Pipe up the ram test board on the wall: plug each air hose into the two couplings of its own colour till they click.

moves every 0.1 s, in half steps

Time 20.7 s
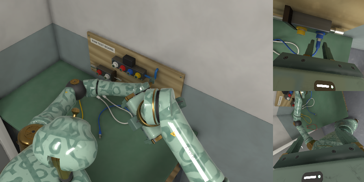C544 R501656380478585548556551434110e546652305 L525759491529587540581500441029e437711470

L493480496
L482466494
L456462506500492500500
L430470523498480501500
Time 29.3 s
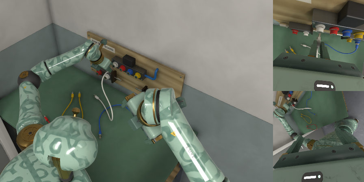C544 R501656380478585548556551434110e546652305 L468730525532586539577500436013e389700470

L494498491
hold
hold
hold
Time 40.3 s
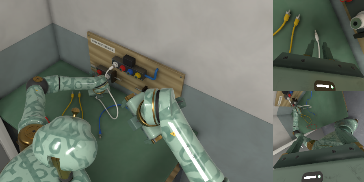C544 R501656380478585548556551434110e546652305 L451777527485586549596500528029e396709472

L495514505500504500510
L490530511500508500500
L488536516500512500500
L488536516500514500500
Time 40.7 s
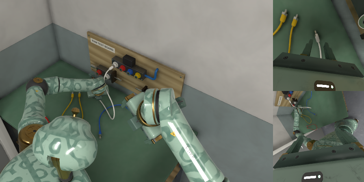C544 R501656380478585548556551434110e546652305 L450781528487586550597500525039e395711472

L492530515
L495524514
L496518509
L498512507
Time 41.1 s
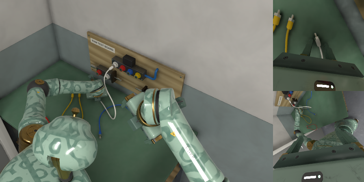C544 R501656380478585548556551434110e546652305 L448788532490586550598500520039e396713472

L499506502500502500500
hold
hold
L500502500500500500462
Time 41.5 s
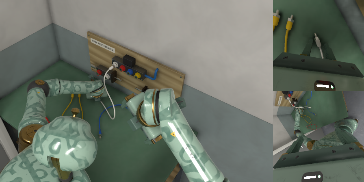C544 R501656379478585548556551434110e546652305 L448788532490586550598500519039e396713472

hold
hold
hold
L500498500
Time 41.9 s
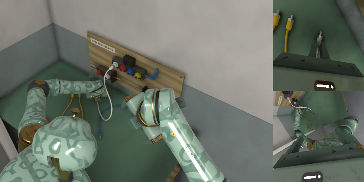C544 R501656379478585548556551434110e546652305 L448788532490586550598500519012e396713472

L500480500500502500500
L500454500500510500500
L500428492500538500500
L498412486498566501500
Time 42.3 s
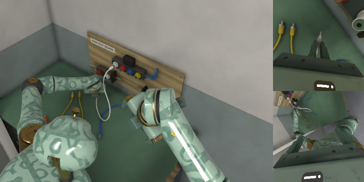C544 R501656380478585548556551434110e546652305 L448777531500586551600501499012e390710470

L498412478498580499500
L500422475498580501500
L512436491498566501500
L523452510498548501500
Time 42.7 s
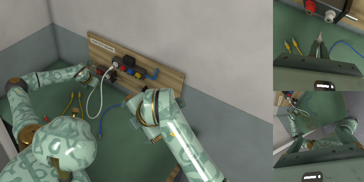C544 R501656379478585548556551434110e546652305 L450761528526587542585500448012e377705465

L525472522500528500500
L519488524
L510494514
hold
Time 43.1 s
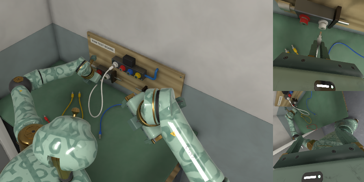C544 R501656380478585548556551434110e546652305 L453759532529587540581500441012e380705467

hold
L499500498
hold
L502500501
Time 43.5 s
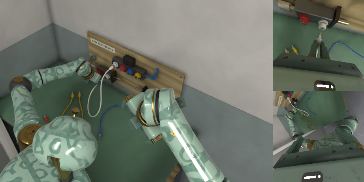C544 R501656380478585548556551434110e546652305 L453759532529587540581500441012e380705467

L507498504
L510498508
L508498508
L506498509
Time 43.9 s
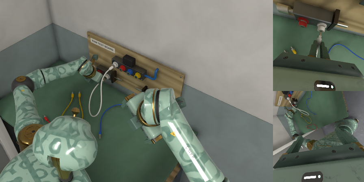C544 R501656380478585548556551434110e546652305 L455759534529587540581500441012e382705468

L506498507
L504500507
L506498509
L506498507
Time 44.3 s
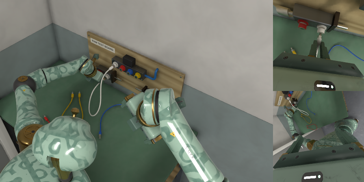C544 R501656379478585548556551434110e546651305 L456759535529587540581500441012e384705468

hold
hold
L500498500
L496498493
L493500488
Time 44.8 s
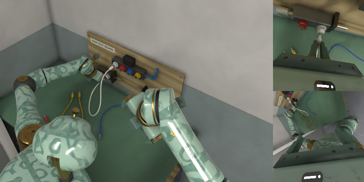C544 R501656380478585547556551434110e546652305 L456759535529587540581500441012e384705468

L491500484
L493498489
hold
hold
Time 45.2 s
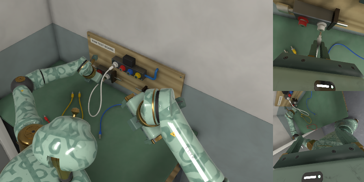C544 R501656379478585548556551434110e546651305 L455759533529587540581500441013e382705467

hold
L501496504
L505494509
L506496509
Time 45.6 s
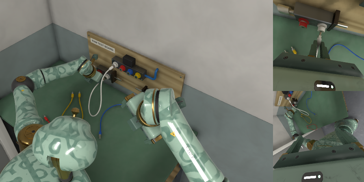C544 R501656379478585548556551434110e546652305 L455759534529587540581500441013e383705468

L506498509
L505498509
L505498509
L505498509
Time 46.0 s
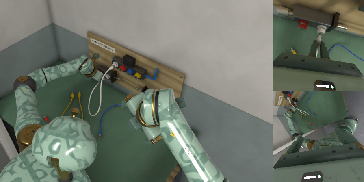C544 R501656379478585548556551434110e546651305 L456759535529587539581500441013e385705469

hold
L504498507
hold
L503498505
L500498500
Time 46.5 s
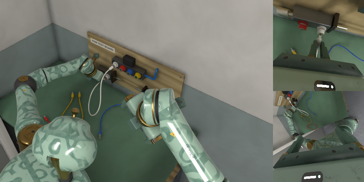C544 R501656379478585548556551434110e546652305 L456759535529587539581500441013e385705469

L495498495
L491498490
L490498486
L490498486
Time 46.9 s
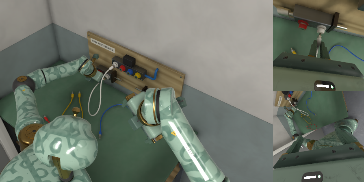C544 R501656380478585547556551434110e546652305 L456759535529586541581500441013e383705468

hold
hold
hold
hold
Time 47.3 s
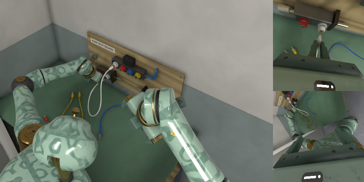C544 R501656380478585548556551434110e546652305 L454759534529587540581500441013e382705468

hold
L502498499
L502500501
L503500503
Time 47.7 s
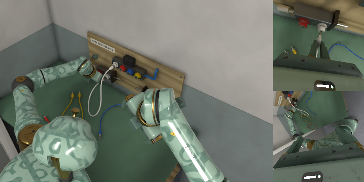C544 R501656380478585548556551434110e546652305 L455759534529587540581500441013e382705468

L505500505
L506498507
L507498511
L510498514e517494508
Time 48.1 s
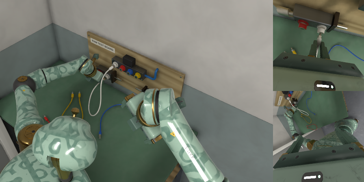C544 R501656379478585548556551434110e546652305 L456759535529587540581500441013e384705469

L513498517
L516500523503500497500
L519502526507500496500
L520502530509500495500
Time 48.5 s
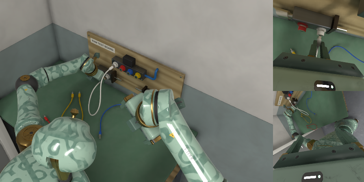C544 R500655379478585548556551435110e546652305 L457759537529587539581500441014e387705470

L520502528
hold
L511500518504500499500
L506500509
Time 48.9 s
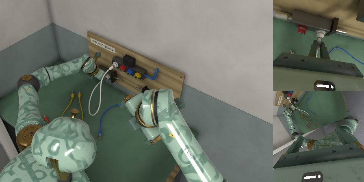C544 R500655379478585548556551435110e546652305 L458759538529587540581500442013e389705470

L500498500
L497498495
L495498489500502500500
L495496489
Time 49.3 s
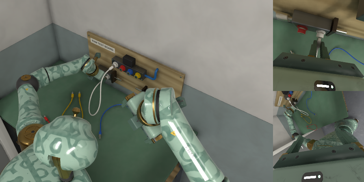C544 R501656380478585547556551434110e546652305 L458759538529586541581501442013e387705470

hold
hold
L504498501498500499500
L511500511499500498500
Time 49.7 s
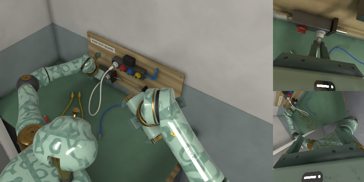C544 R500656379478585548556551434110e546652305 L458759538529587540581500441013e387705470

L513500519505500497500
L516502523509500495500
L514500523505500497500
L511498520500500500500
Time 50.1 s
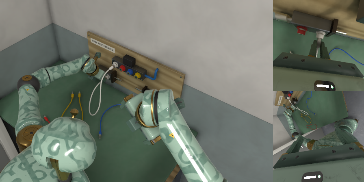C544 R500656379478585548556551435110e546652305 L459759539530587540581499441013e388705470

L511498518499500502500
L513498517499500502500
L513498519502500499500
L513498517507500496500
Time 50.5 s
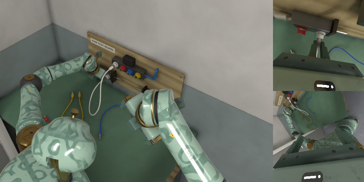C544 R500655379478585548556551435110e546652305 L459759539527589537581499442013e391705471

L507498511
L503498503509500495500
L499496498505502497500
L498496494
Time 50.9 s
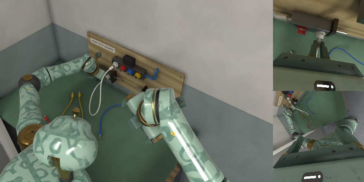C544 R501656380478585548556551434110e546652305 L459759539529587540581500441013e388705470

L498494494
L498494494500500500500
hold
hold
L498496494500500500516
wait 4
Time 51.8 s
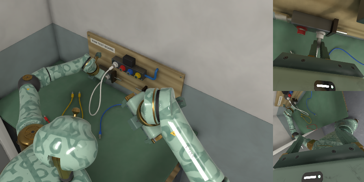C544 R501656380478585547556551434110e546652305 L459759539529587540581500441013e388705470

hold
hold
L498498499
L496498499
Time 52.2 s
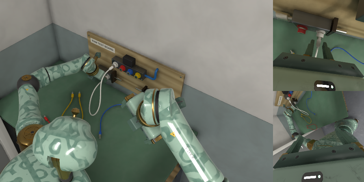C544 R501656379478585548556551434110e546652305 L458759538529587540581500441029e388705470

L485484500
L469468500501500498500
L439460512501498498500
L412462526503494497500
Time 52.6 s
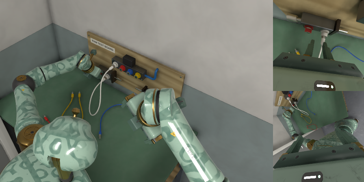C544 R501656379478585548556551434110e546652305 L451753539529587541581500442029e382704468

L392474529504482499500
L383494521504472499500
L393528495505466497500
L415558467503462497500
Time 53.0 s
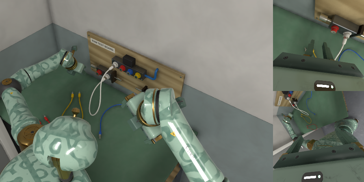C544 R501656380478585548556551434110e546652305 L427753542522585549591500458029e369703460

L450574445502464499500
L483578436500468500500
L501574448498476501500
L504562470494486502500
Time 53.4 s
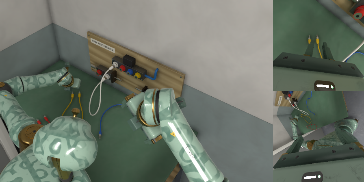C544 R501656379478585548556551434110e546652305 L421769531510584553598500481029e363703456

L503544495494494502500
L501528510
L500512508
L501502502
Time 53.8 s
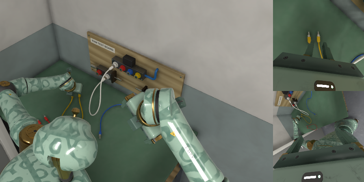C544 R501656380478585548556551434110e546652305 L421777531508586551599500484029e366704458

hold
hold
L501514504500502500508
L503530510500504500500
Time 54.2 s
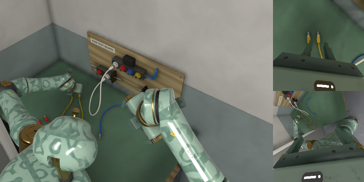C544 R501656379478585548556551434110e546652305 L421779532509586551598500483037e367704459

L504538514500506500500
L504536514500506500500
L503530512
L503524510
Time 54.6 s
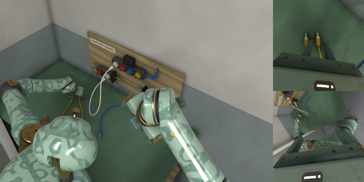C544 R501656380478585548556551434110e546652305 L422786535510586551598500480037e371706462

L501516510
L502510508
L501506502
hold
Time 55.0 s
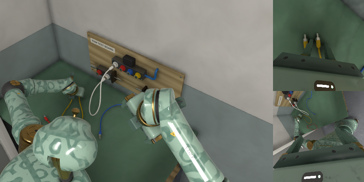C544 R501656379478585548556551434110e546652305 L422788536510585551598500480037e373707463

L500502500
hold
L500502500500500500464
hold
hold
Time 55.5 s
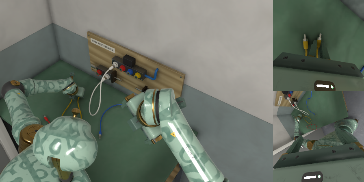C544 R501656379478585548556551434110e546652305 L423788536511585551598500480013e373707463

hold
L498498499498500501500
L495484491496500501500
L492464479492500502500
